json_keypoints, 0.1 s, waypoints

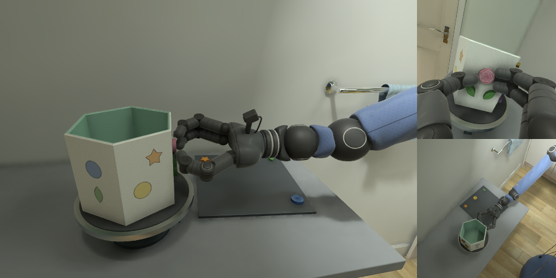R 742 -52 191, 41 91 1, 88 -40 26, 27, tips 0 -26 158, 15 24 161, -15 24 159. Camera 346 129 408, 76 -50 -42, -54 -84 2
{"arm": {"points": [692.7, -161.6, 190.1, 720.9, -42.7, 185.0, 762.5, -61.5, 197.3], "thumb": [0.0, -26.0, 158.2], "index": [15.2, 24.0, 160.6], "middle": [-15.2, 23.5, 159.5]}}

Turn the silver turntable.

{"arm": {"points": [690.2, -167.4, 190.2, 718.5, -48.5, 185.0, 760.0, -67.2, 197.2], "thumb": [0.0, -26.8, 158.2], "index": [15.2, 24.1, 160.5], "middle": [-15.2, 23.4, 159.4]}}
